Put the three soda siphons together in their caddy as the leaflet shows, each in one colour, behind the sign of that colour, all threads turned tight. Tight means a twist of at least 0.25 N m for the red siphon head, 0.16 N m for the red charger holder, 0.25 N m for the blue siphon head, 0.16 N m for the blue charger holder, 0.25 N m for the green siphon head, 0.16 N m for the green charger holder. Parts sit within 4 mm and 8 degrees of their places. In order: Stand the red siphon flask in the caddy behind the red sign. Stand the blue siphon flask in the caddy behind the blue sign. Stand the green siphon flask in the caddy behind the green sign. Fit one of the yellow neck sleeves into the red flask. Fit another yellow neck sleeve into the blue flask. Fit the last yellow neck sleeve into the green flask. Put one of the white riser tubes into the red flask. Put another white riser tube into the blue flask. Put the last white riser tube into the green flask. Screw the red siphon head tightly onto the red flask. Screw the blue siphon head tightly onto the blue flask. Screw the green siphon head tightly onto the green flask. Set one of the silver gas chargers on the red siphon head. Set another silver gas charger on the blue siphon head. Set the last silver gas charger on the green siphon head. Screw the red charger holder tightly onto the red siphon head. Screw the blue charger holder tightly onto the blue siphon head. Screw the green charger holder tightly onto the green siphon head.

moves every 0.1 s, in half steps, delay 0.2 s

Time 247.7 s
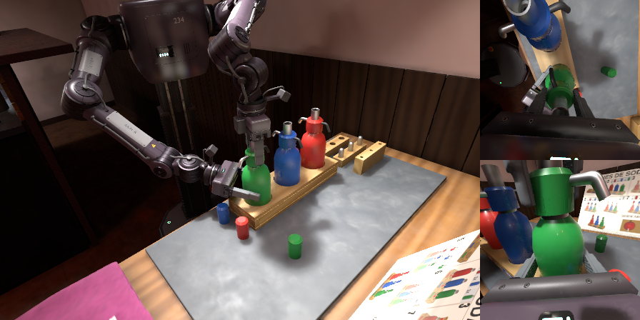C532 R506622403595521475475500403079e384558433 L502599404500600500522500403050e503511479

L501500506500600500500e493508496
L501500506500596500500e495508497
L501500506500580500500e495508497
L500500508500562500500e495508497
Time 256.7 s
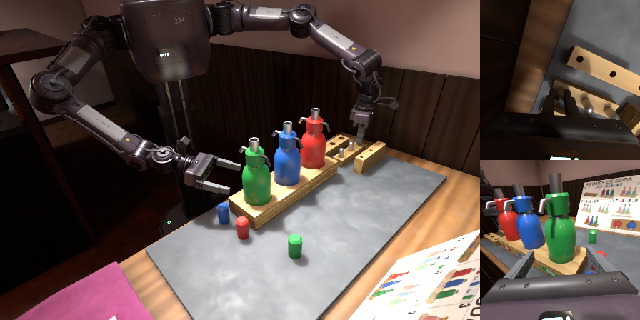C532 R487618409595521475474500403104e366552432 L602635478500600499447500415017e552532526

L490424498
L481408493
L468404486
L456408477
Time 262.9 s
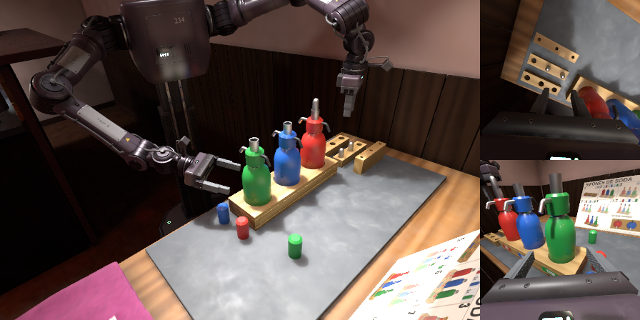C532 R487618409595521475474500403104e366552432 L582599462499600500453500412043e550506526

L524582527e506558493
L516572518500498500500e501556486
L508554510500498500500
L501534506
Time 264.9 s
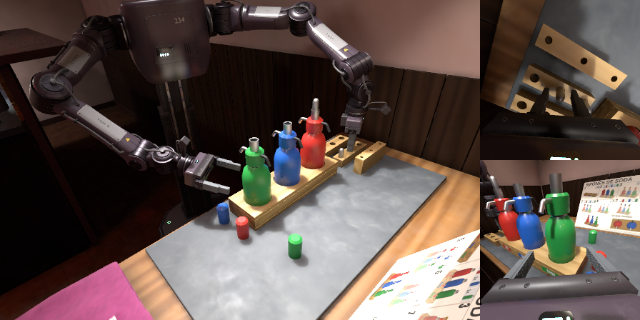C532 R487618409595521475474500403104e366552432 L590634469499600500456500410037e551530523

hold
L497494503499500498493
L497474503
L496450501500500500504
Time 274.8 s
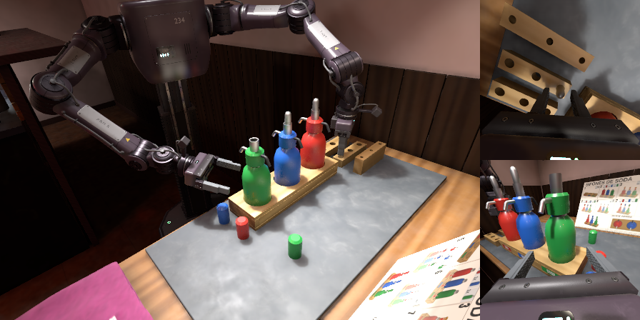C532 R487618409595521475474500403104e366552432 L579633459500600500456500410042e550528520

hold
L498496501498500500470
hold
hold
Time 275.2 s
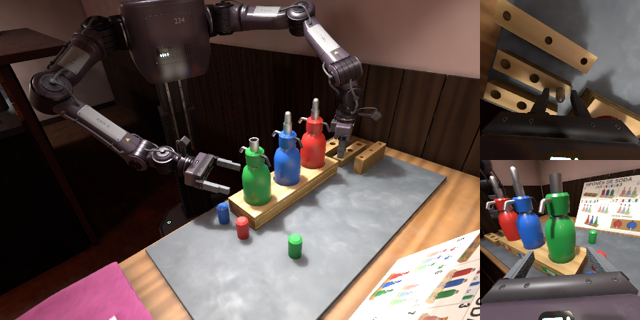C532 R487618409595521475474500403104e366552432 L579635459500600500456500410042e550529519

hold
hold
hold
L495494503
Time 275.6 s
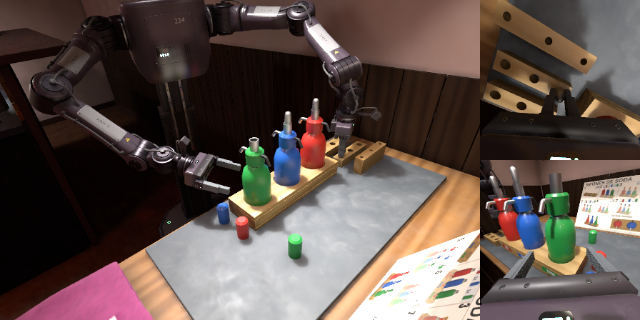C532 R487618409595521475474500403104e366552432 L579635459500600500456500410017e550529519

L495474503500500500493
L498450501500500500504
L498422501
L495404503
L490396500
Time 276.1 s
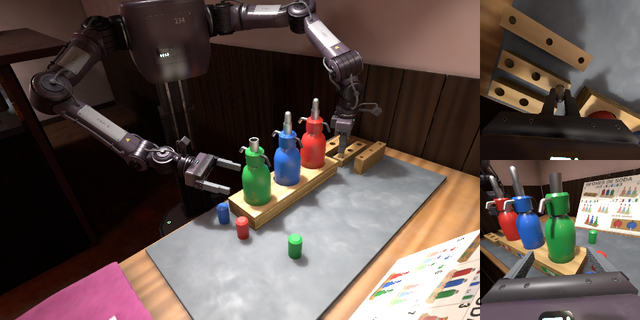C532 R487618409595521475474500403104e366552432 L579629459500600499456499410017e551526521

L486396497
L483398492
L480400489e487454485
L473400485e480440481
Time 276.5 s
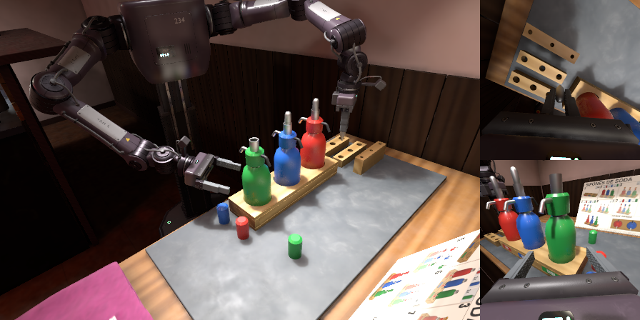C532 R487618409595521475474500403104e366552432 L578607458500600499455499410017e552517526

L467402482e473434475
L462406478e468436472
L457410473e463440466
L450414467e456442462
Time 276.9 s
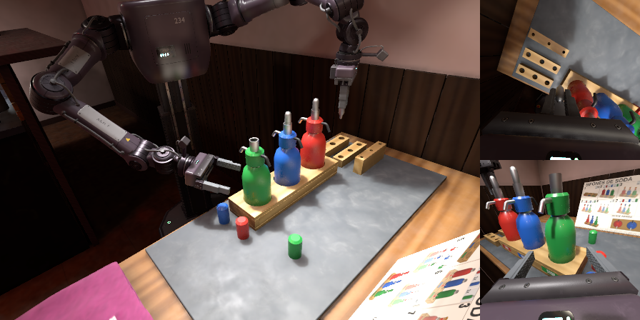C532 R487618409595521475474500403104e366552432 L573586454500600499456499410017e548504525

L445420464e448442459
L438428460e443448455
L432436457e442458453
L427446453e440468450
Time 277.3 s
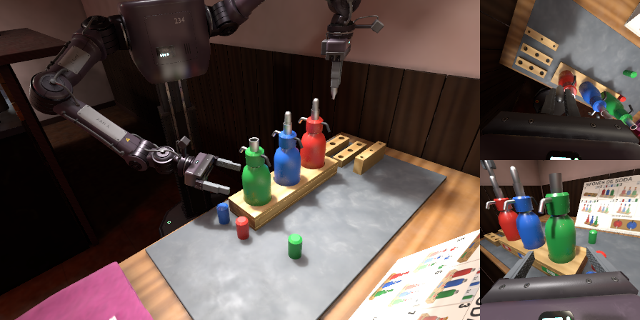C532 R487618409595521475474500403104e366552432 L562567447500600500456500410017e539490519

L424456450e437476446
L420468448e433482445
L417478445500500500500e433490445
L415488444
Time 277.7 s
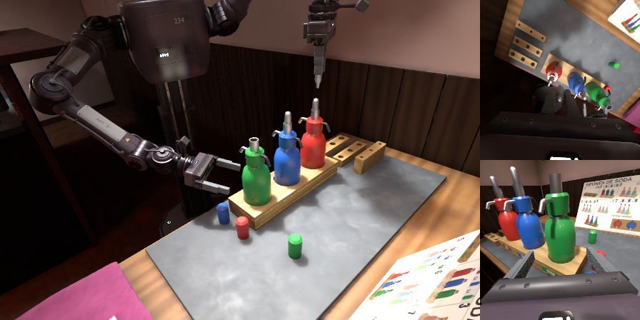C532 R487618409595521475474500403104e366552432 L547554436500600500456500410017e527482510

L417500445
L419512445e437518446
L418522447
L420532450
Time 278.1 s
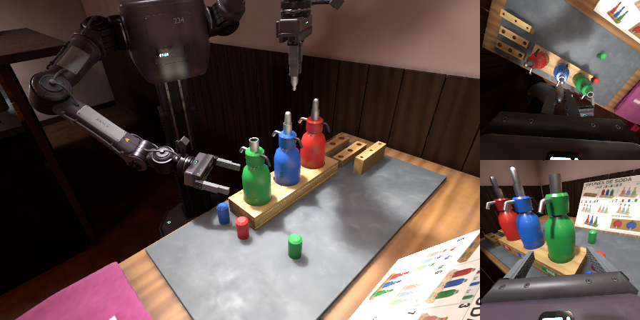C532 R486618409595521475474500403104e366552432 L528552423500600500456500410017e513481499

L425540451
L435552455
L445558464
L462552478
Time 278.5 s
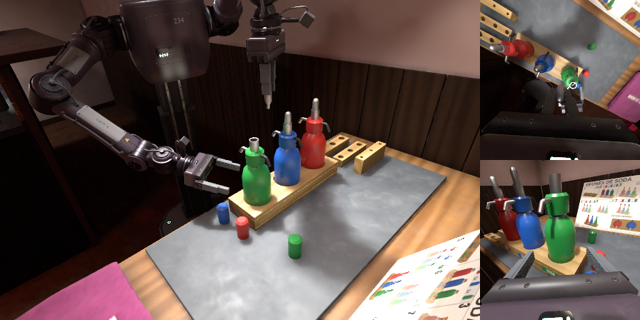C532 R486618409595521475474500403104e366552432 L511559410500600500456500410017e501487488

L482542491
L496524501
hold
L501498506
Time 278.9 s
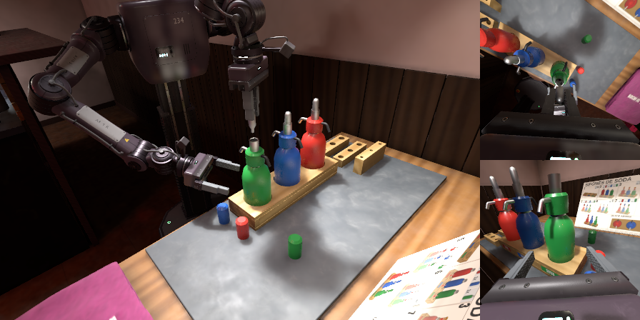C532 R486618408595521475474500403104e366552432 L502570403500600500456500410017e496496482

hold
hold
hold
L502500507
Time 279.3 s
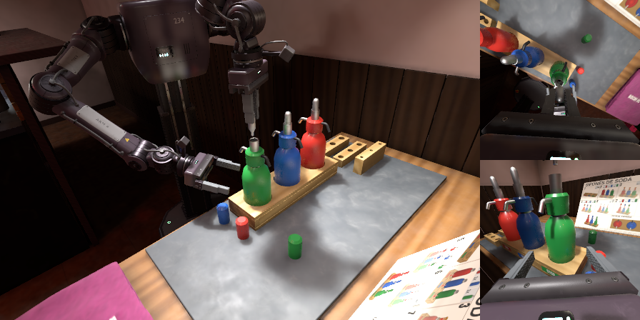C532 R486618409595521475474500403104e366552432 L502571403500600500456500410017e496496482

L504502509
L503500511
hold
L502500507
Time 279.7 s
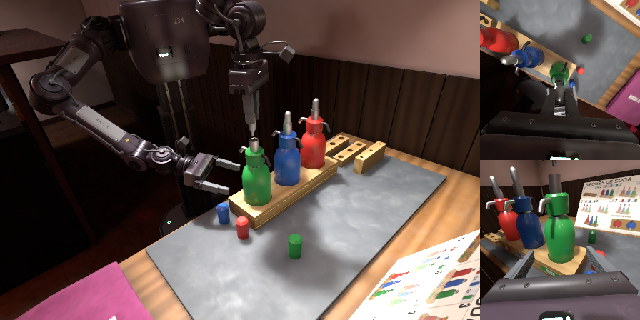C532 R486618409595521475474500403104e366552432 L502571404500600500456500410017e497496482

hold
hold
L503504505
L503508505
L502514507
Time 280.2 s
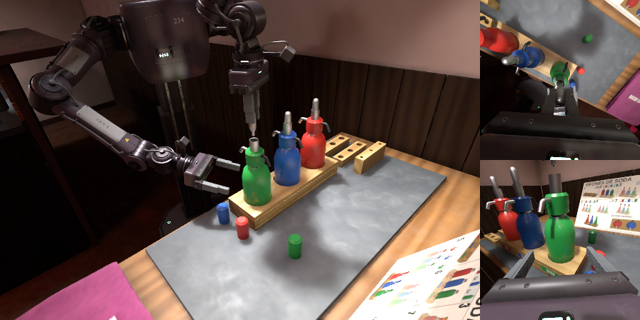C532 R486618409595521475474500403104e366552432 L502571404500600500456500410017e497496482

L502518507
L501526506
L499530504
L501530506
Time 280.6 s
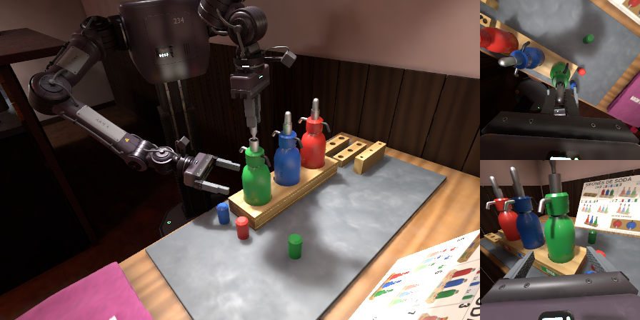C532 R486618409595521475474500403104e366552432 L503575404500600500456500410017e498497482

L501524506
L501514506
L501508504
hold
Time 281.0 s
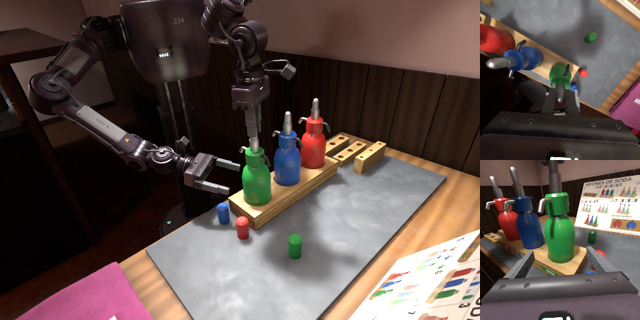C532 R486618409595521475474500403104e366552432 L502581404500600500456500410017e500500482

hold
hold
L501502506500500500525
hold
hold
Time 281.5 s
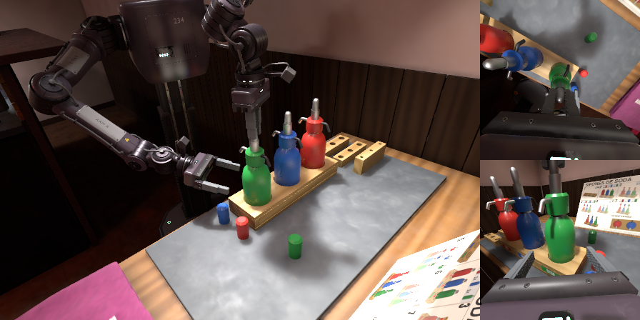C532 R486618409595521475474500403104e366552432 L503582404500600500456500410017e500500481

hold
hold
hold
R498488501501500502460 L501486504
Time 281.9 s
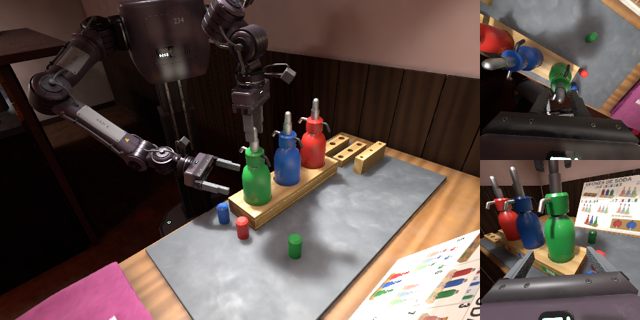C532 R486618409595521475474500403104e366552432 L503582404500600500456500410042e501500481

R496466501502502509460 L501466504
R485444501503504513460 L501452506499504498500
R467424498504504517460e454422493 L501452506496510493500
R452416494505504520471 L503458505491518486540
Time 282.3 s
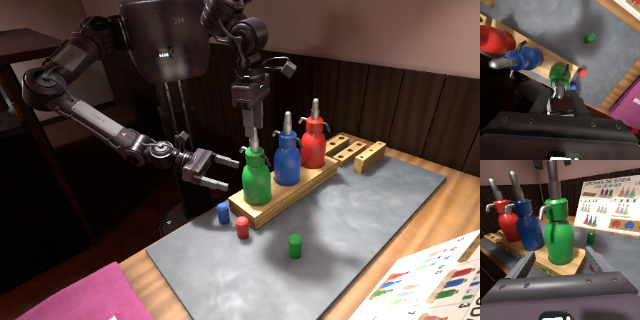C532 R486613408593525474473500404093e364549431 L503578403500600500455500411042e500499482

R442418492507506520500 L506466501488522483540
R436422491505506520500 L504474499488526483540
R431426489506504518500 L505480497486526482540
R427428488506502518500 L503482495486526482540e517484516
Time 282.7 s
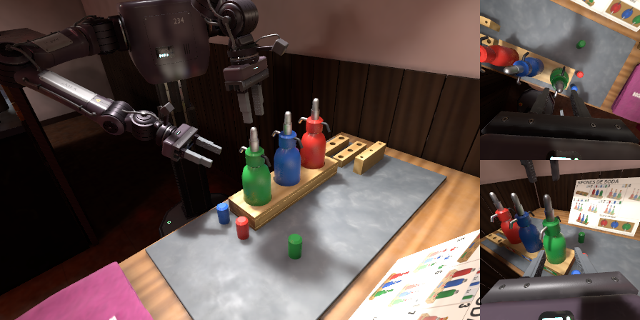C532 R474595406588539472469500405057e350531432 L503569403511599492443500418042e500491485

R424430490506502518500 L501486494484526482540e519490513
R421434487506504516500 L502490492483526484535e525494514
R419436486506504516500 L502492492483526486500e530498513
R418436488504502515500 L500494492481526487500
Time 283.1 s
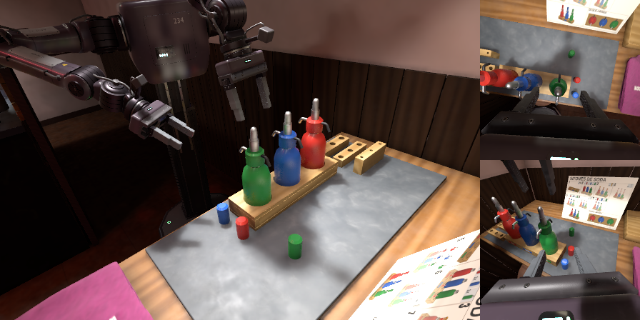C532 R457580403581551471467500406057e333521442 L503566401521595478427500432086e504486490

R416438488505502514500 L500498490481528487500
R417442486507504514500 L498500489481528487500
R417444486507504514500 L497504489480526489500
R427450488505502512500 L498506489480526491500
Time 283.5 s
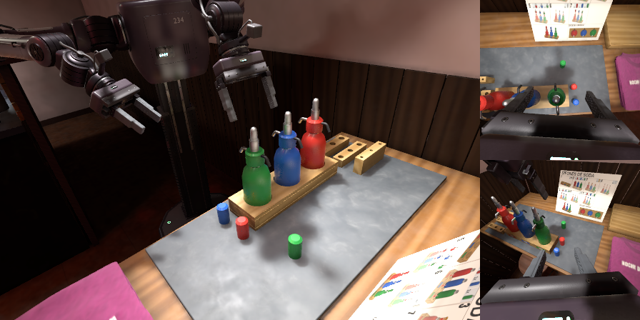C532 R439566400574561471464500407057e321520454 L503565398525588460414500448104e511484494

R444462493504502509500 L498506489479524493500
R464474495502502507500 L496506491481522493500e531514510
L497506495485518494500e530520505
L499504498490510498500
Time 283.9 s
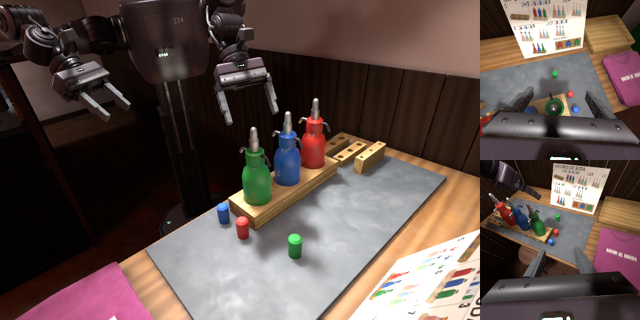C532 R424557398569567472462500407057e316522460 L502567395521579442406500466104e517484499

hold
R500498502
hold
hold
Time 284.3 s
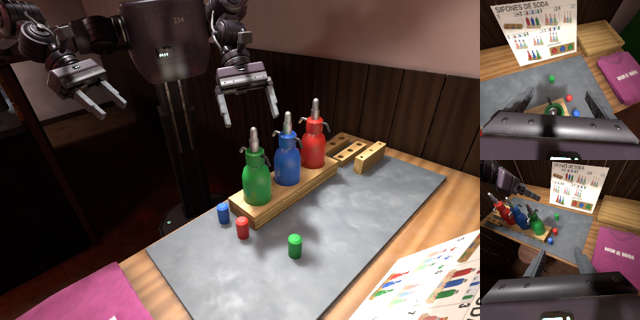C532 R423556397568568472462500407057e316522461 L502568394519575436404500472104e521486500

hold
hold
R505498505 L504498501
R505498505
L501498502500502500500
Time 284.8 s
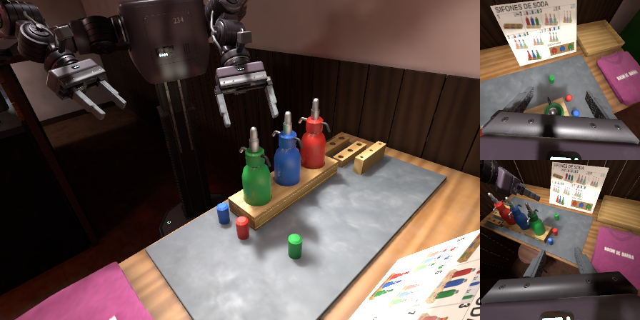C532 R423556397568568472462500407057e316522461 L502567394519575437404500472104e521486500

hold
hold
hold
R501498502 B500499506
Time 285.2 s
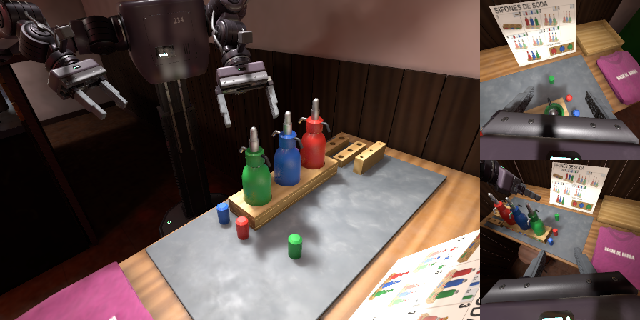C532 R423556397568568472462500407057e316521461 L502567394518575436404500473104e521486500

B500498516
B499497528
B499496538
B499495547
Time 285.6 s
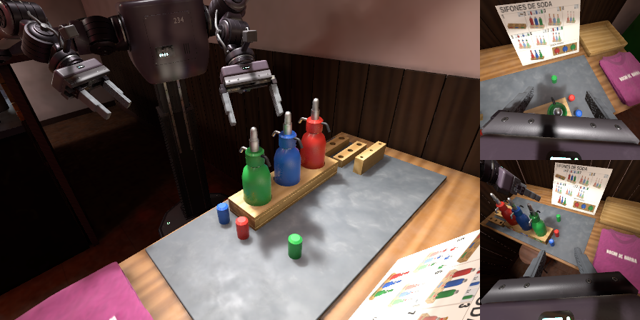C532 R427556397569568474465500406057e317521458 L506567396521575437405501470104e522486502

B500494556
B500494563
B499493568
R501498504 B499492572
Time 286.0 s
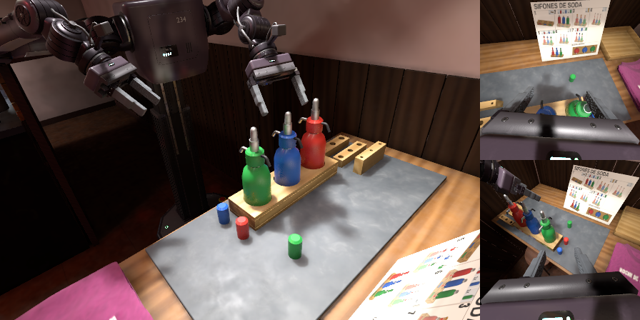C532 R448556399572568486480500402057e328521443 L526567411530575441411500455104e524486516

B499492575
B499492576
B499492575
B499492573
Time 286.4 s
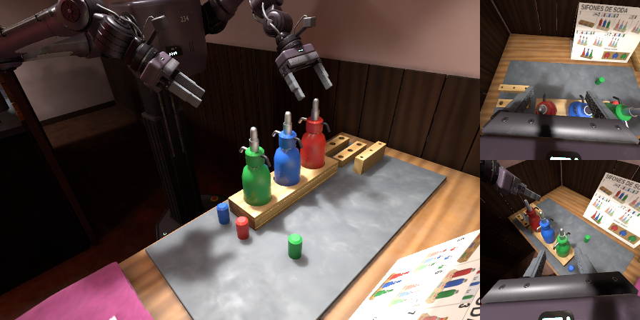C532 R472556406574568500500500400057e349521423 L546567432541575448421500438104e524486538

B499493569
B499494562
B499494555
B500495546
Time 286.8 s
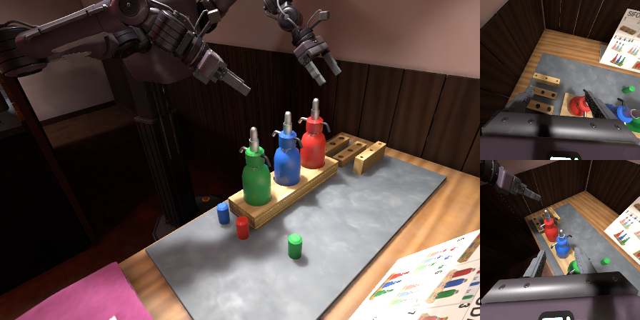C532 R501556421571568518525500403057e374521409 L566567465553575460439500421104e519486560

B500496537
B500497526
B499498516
hold
